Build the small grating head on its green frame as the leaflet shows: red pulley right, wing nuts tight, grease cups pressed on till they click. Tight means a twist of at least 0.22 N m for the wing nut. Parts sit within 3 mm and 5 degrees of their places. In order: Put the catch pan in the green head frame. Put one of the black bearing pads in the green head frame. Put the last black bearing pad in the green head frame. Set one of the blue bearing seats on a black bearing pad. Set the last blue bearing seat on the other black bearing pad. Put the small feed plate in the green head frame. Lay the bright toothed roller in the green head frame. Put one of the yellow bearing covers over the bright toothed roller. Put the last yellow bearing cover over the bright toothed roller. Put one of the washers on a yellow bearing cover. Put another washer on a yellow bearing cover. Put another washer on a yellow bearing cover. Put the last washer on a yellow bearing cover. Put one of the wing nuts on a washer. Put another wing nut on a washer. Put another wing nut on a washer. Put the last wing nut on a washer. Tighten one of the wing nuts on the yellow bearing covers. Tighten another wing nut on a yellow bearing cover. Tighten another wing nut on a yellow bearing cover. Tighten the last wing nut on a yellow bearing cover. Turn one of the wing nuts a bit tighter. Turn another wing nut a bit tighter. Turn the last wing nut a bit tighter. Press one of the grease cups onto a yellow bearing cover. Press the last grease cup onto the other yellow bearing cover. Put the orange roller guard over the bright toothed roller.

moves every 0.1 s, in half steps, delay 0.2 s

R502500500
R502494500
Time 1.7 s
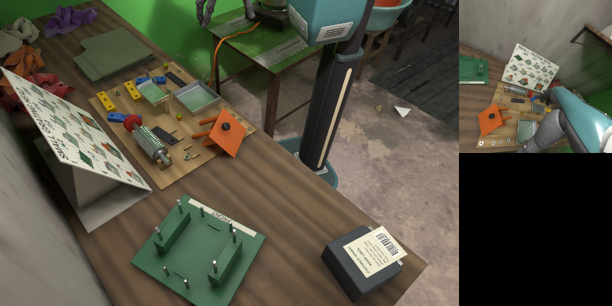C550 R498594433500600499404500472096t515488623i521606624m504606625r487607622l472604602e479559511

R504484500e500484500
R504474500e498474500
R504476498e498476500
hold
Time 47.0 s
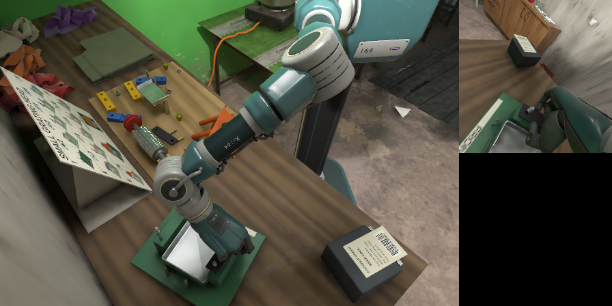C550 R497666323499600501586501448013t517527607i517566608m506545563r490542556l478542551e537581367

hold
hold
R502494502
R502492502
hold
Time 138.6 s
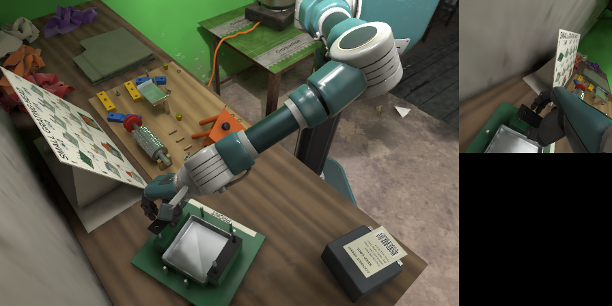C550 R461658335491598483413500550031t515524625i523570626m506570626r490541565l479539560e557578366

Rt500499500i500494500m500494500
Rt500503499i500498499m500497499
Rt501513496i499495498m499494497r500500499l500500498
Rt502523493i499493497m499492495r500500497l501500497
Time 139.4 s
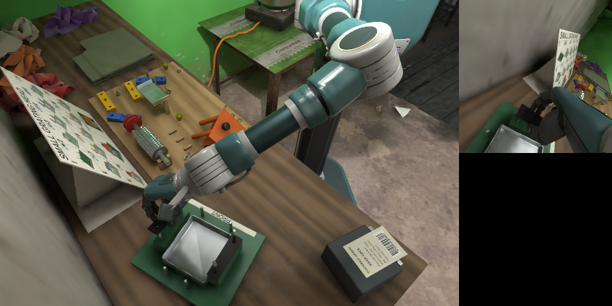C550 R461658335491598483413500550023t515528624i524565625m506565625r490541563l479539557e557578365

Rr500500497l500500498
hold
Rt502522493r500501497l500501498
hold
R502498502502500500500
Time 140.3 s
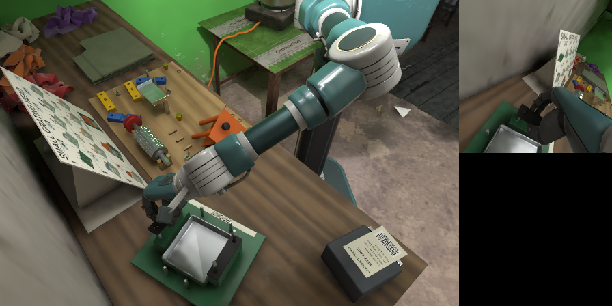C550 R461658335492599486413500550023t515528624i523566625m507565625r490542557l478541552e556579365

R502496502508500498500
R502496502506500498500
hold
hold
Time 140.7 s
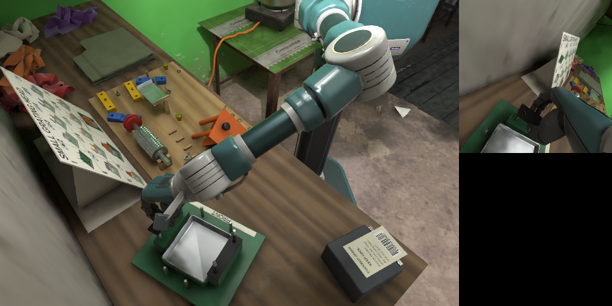C550 R461658335494600492413499550023t515528624i523566625m507565625r490542556l478542551e554579365

hold
R502500502
R500500500502500502500
R500502500504498502500
R502502502504498500500
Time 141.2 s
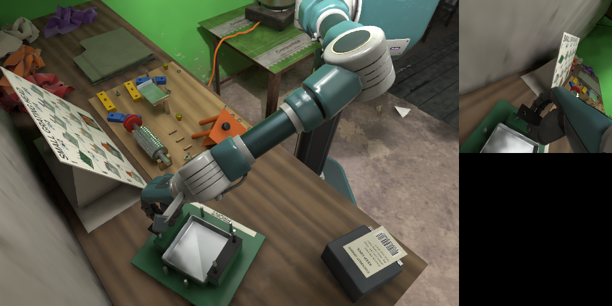C550 R461658335495600493413499550023t515528624i523566625m507565625r490542556l478542551e554579365

R502502502504500498500
R500502502504500498500
R500504502504500498500
R502504502504500498500
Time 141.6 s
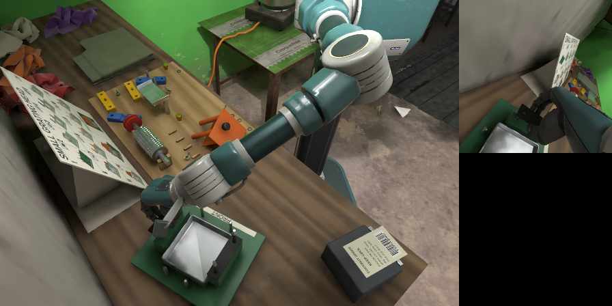C550 R461658335495600496413498549023t515528624i523566625m507565625r490542556l478542551e554581365

R504504500502500498500
R502506502502500498500
R502508502
R502508502
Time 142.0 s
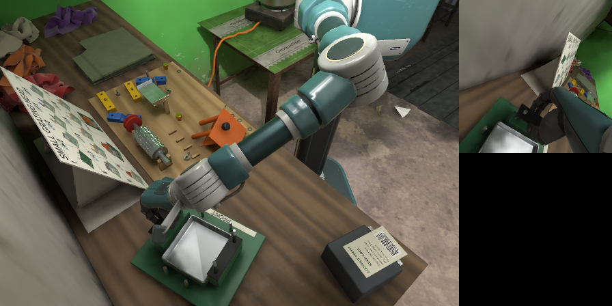C550 R461660334497600498413498549023t515528624i523566625m507565625r490542556l478542551e552582365

R502506502500500500500
R502508502
R502510502
R502510502
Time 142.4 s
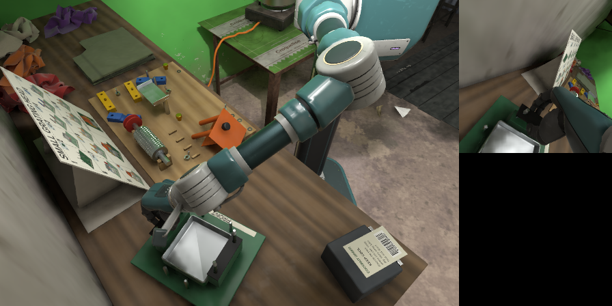C550 R461662335497600499413498549023t515528624i523566625m507565625r490542556l478542551e551584364

R502508502
R502508504
R502510504
R502510502
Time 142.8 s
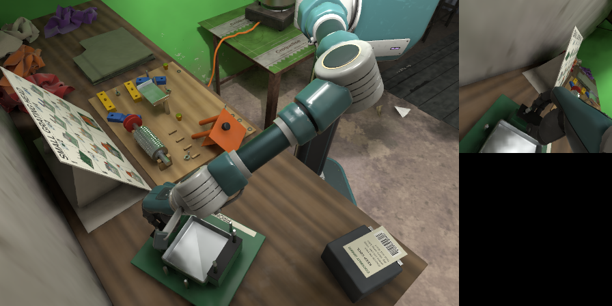C550 R461664334497600499413498549023t515528624i523566625m507565625r490542556l478542551e551585364

R500510502
R500508502
R502508502
R504510502500500500500
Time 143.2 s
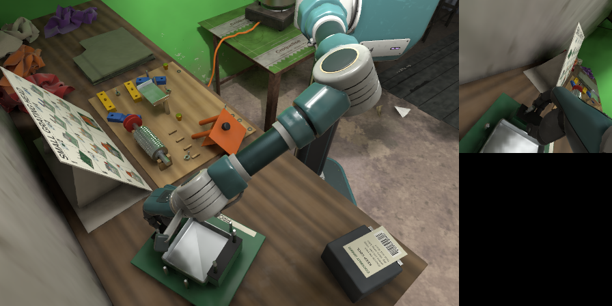C550 R460667335497600499413498549023t515528624i523566625m507565625r490542556l478542551e551587364

R502510502
R502508504
R502508504
R502506502
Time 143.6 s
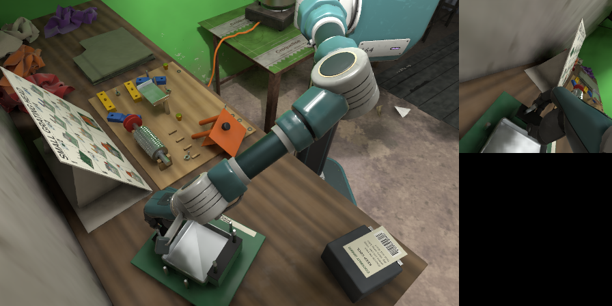C550 R460669334497600500413498549023t515528624i523566625m507565625r490542556l478542551e550589364

R502504502
R502502502
R502504502
hold
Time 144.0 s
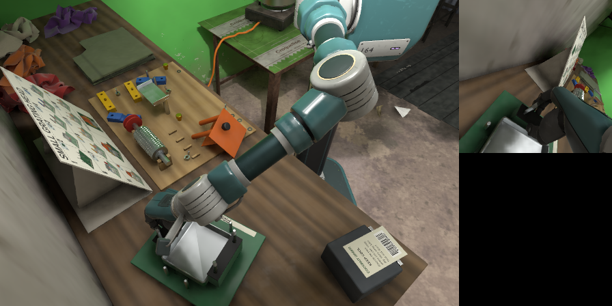C550 R461671335497600499413498549023t515528624i523566625m507565625r490542556l478542551e550590364

R502498502
hold
hold
hold
hold
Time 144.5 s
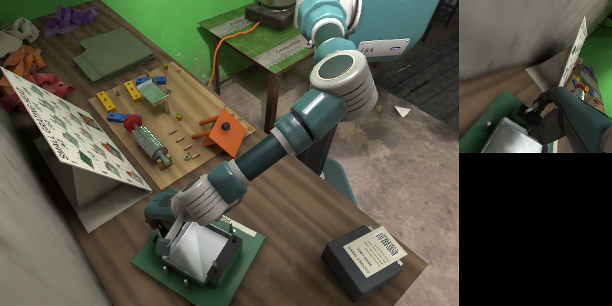C550 R461671335497600499413498549023t515528624i523565625m507565625r490542556l478542551e550590364

hold
Rt501519494i499490497m499490496r500501500
Rt500508498i500496499m500496499
Rt500499500i500501500m500501500r500499500
Rt500499500r500499500
Rt500498500i500502500m500502500
Rt500498500i500502500m500502500
Rt500496500i500505500m500505500l500500501
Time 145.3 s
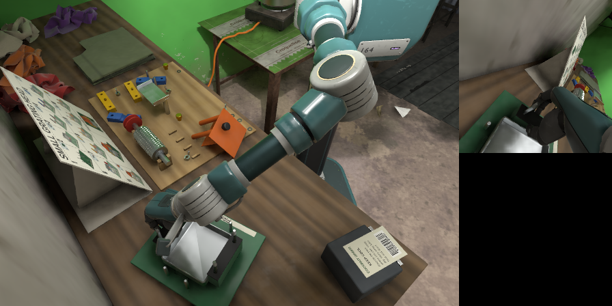C550 R461671335497600499413498549026t515526624i523567625m507567626r490542556l478542551e550590364

Rt500496500r500499504l500499501
Rl501498505
Rr500499507l500499503
Rl501499506
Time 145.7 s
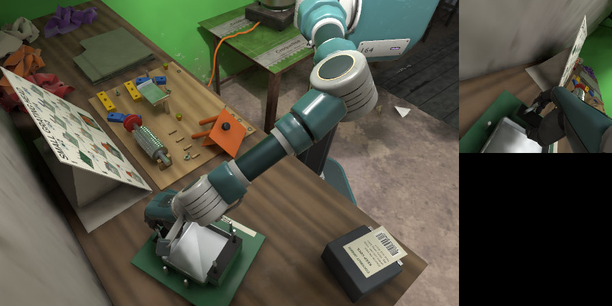C550 R461671334497600499413498549034t515523624i523571625m507571626r490541557l478541551e550590364

R502492502r500500504
R502484502r500500502l501499504
R502470502r500500502l500500502
R502460504
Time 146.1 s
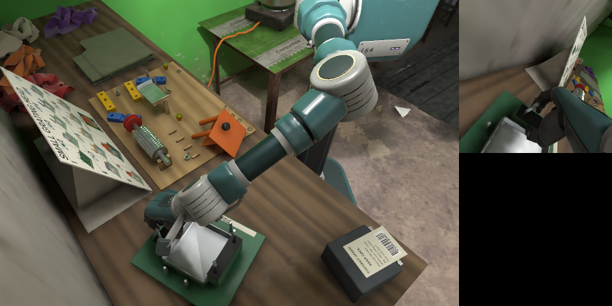C550 R461671334497600499413498549036t515521624i523572625m507572626r490540564l479539557e550590364

R502468504
hold
hold
hold
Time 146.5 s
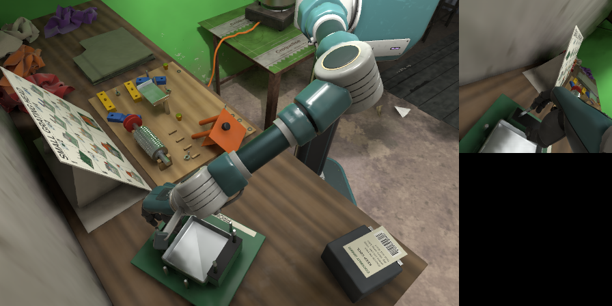C550 R461664335497600499413498549036t515521624i523572625m507572626r490540566l478539559e551585364

R494458506500506500500t500498500i500502500m500502500
R482418514500512500500t500497500i500503500m500503500
R457404535500520500500
R433414558500524500500
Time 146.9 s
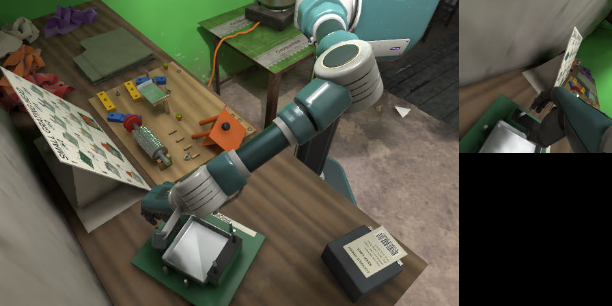C550 R460661335497600500414498550037t515521624i523573625m507573626r490540566l478539559e551584364

R418434580500528498500
R418452594500530498500
R423468606500532500500
R429478614500534500500
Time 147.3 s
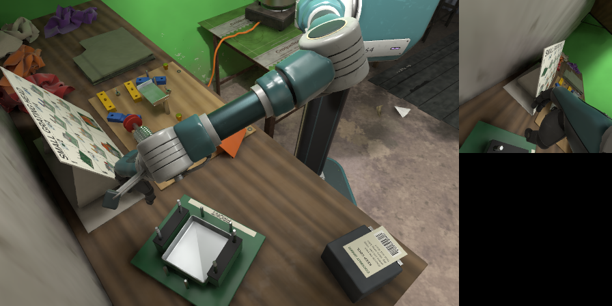C550 R447643346498600500423498564042t515519624i524575625m507575626r490540566l478539559e541575367

R435486620500536500500
R439492624500536500500
R447498627500538500500
R453502629500538502500
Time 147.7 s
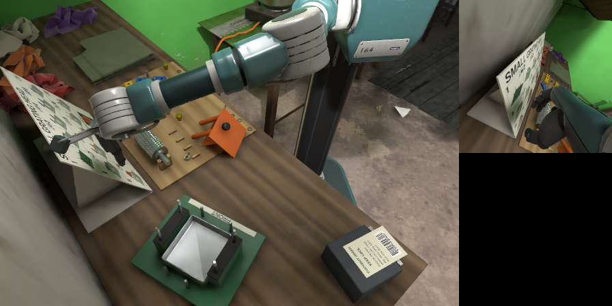C550 R430638369499600500442499581042t515519624i524575625m507575626r490540566l478539559e526573372

R461508631500536500500
R469514633500536500500
R477522635500536500500
R485532632500534500500
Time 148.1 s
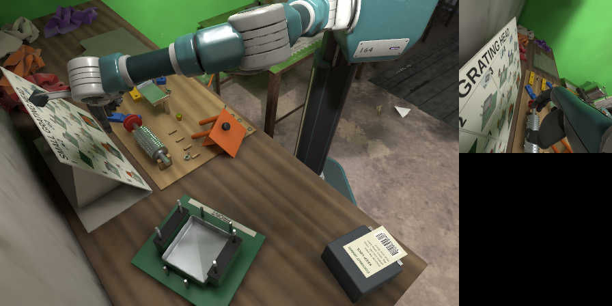C550 R420639397499600500467500594042t515519624i524575625m507575626r490540566l478539559e512573378

R495548626500532500500
R503566616500530502500
R510590594500528502500
R514606570500526500500
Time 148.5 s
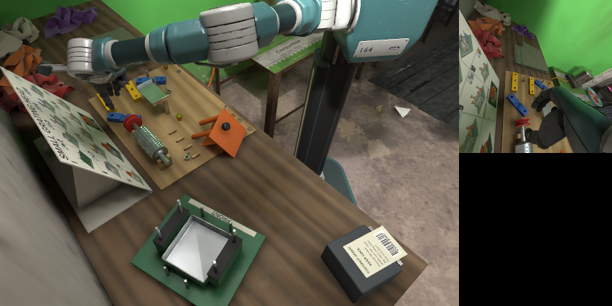C550 R415647425500600500492500600042t515519624i524575625m507575626r490540566l478539559e499577386

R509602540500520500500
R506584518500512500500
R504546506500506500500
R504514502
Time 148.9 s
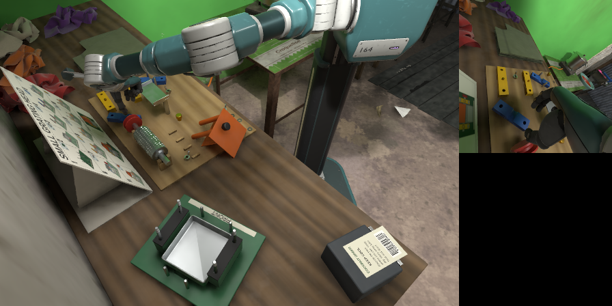C550 R417668440500600500511500599042t515519624i524575625m507575626r490540566l478539559e490588392

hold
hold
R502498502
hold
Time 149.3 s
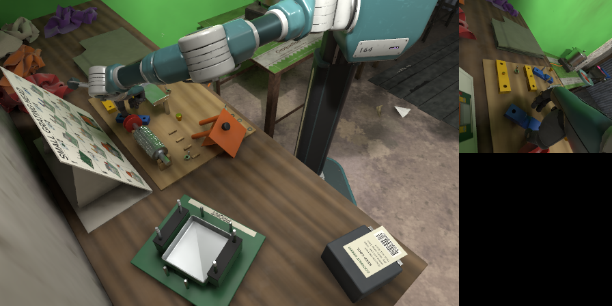C550 R417674441500600500513500599042t515519624i524575625m507575626r490540566l478539559e489592394

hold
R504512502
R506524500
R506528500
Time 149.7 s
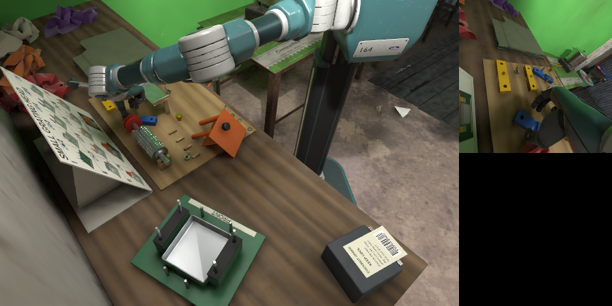C550 R417674441500600500513500599042t515519624i524575625m507575626r490540566l478539559e489592394

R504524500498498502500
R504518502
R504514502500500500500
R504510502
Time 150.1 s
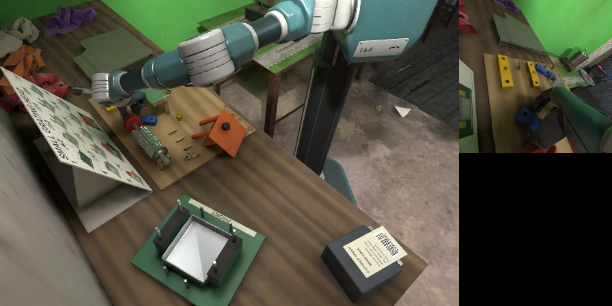C550 R418680440499600500513500599042t515519624i524575625m507575626r490540566l478539559e488594394

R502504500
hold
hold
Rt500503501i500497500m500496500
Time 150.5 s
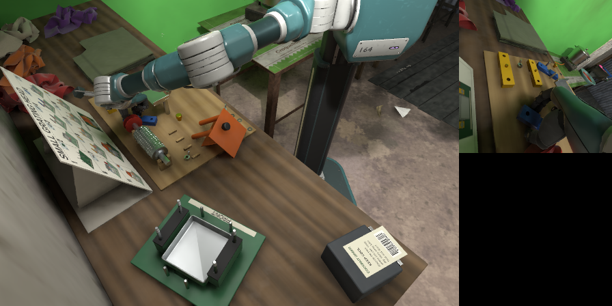C550 R418682440500600499513501599042t515519624i524575625m507575626r490540566l478539559e488596394

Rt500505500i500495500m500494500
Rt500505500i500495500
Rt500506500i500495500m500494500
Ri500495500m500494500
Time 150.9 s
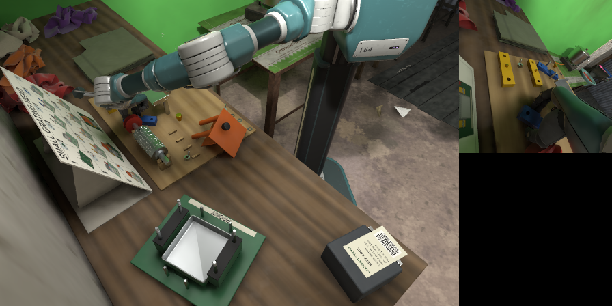C550 R418682440500600499513501599037t515521625i524573625m507572626r490540566l478539559e488596394

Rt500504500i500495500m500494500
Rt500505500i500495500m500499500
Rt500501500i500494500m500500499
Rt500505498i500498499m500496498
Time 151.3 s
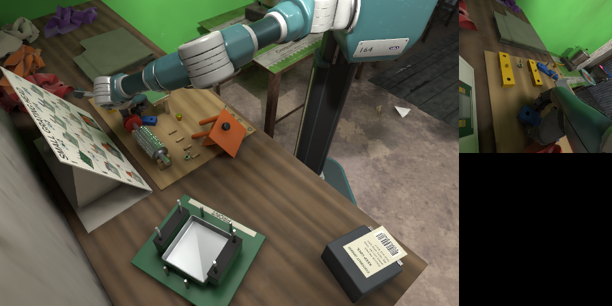C550 R418682440500600500513500599026t515526625i524566626m507566626r490540566l478539559e488596394

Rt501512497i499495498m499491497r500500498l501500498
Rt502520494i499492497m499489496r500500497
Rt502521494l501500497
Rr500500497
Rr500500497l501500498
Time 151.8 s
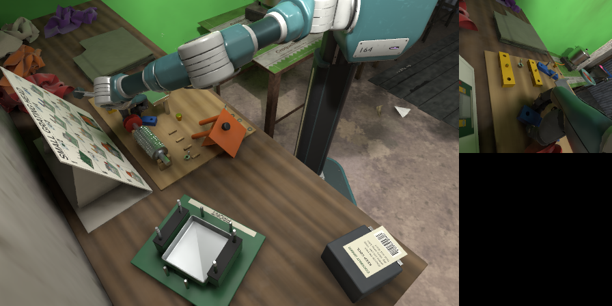C550 R418682440500600500513500599024t515526624i524565625m506565625r490540564l479539558e488596394

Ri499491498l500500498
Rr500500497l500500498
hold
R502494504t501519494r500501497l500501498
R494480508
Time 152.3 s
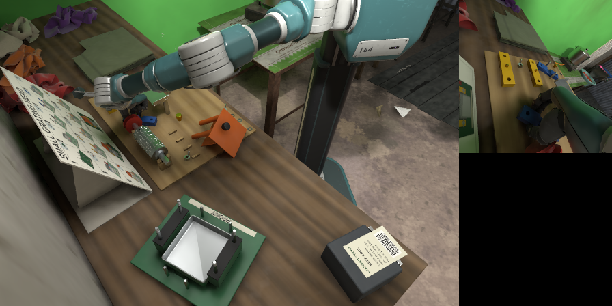C550 R418682440500600500513500599023t515527624i524565625m506565625r490540560l479539555e488596394

R486464514
R480456517i498491497m500490497r500501498l500501498
R480454517
R480454517
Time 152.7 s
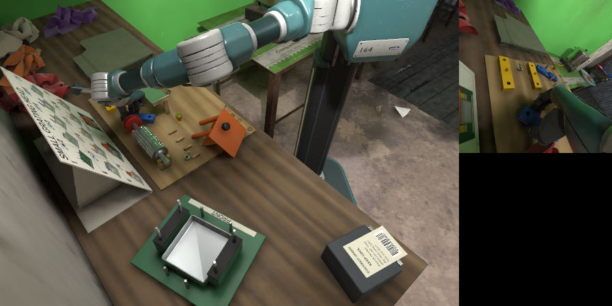C550 R416679441499600500513500599023t515527624i524565626m506565625r490541558l479540553e487594395

R482452514r499502499
R492440502500494500500
R506428484500488500500
R525424445500480500500
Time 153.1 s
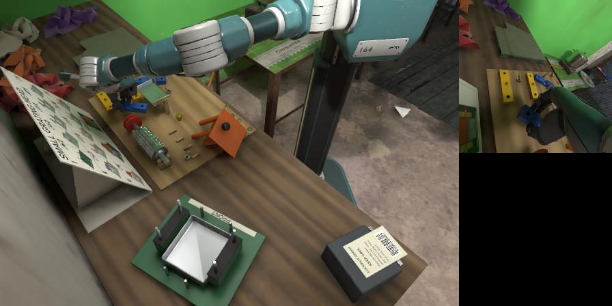C550 R411669444500600500513500599023t515527624i523565625m507565626r490542556l478541551e485590398

R542432411500474498500
R551446389500468498500
R555460383500464500500
R555472381500462498500
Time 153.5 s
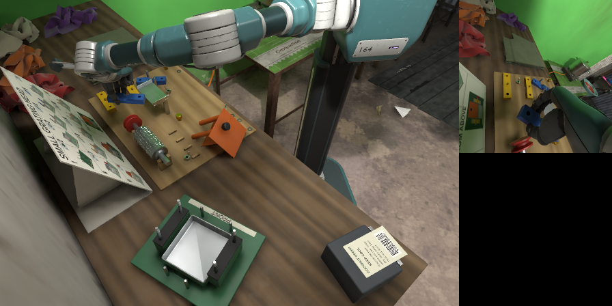C550 R415654434500600499499501600023t515527624i523565625m507565626r490543556l478541551e495580389

R555478379500462498500
R555480379500460498500
R557482379500458498500
R557484379500458498500
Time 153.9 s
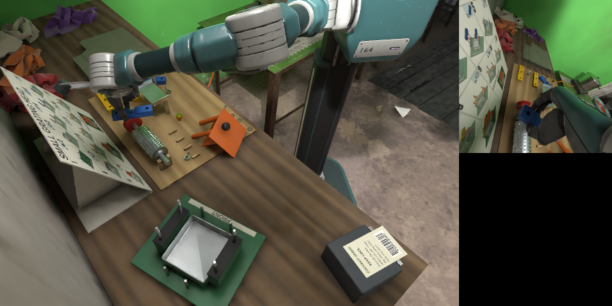C550 R427647407501600500471500596023t515527624i523565625m507565626r490543556l478541551e515573376

R557486379500460498500
R557488377500460498500
R555488377500460498500
R555492379500462498500
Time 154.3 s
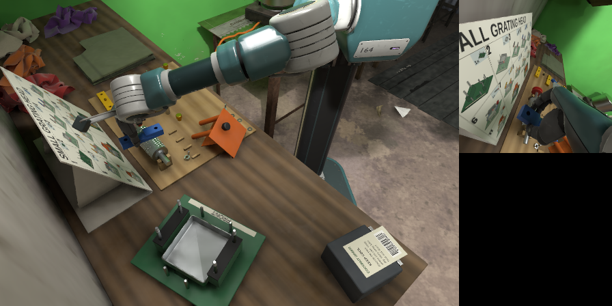C550 R439644380502600501444500583023t515527624i523565625m507565626r490543556l478541551e533569371

R557496379500464500500
R557502379500468500500
R555512385500472498500
R538530417500480498500
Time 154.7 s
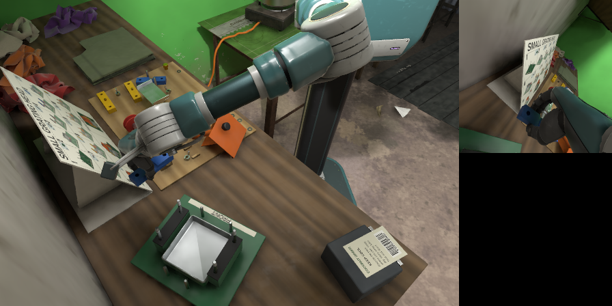C550 R451643353502600502422500563023t515527624i523565625m507565626r490543556l478541551e545570368

R523542453500488500500
R510530484498494500500
hold
hold
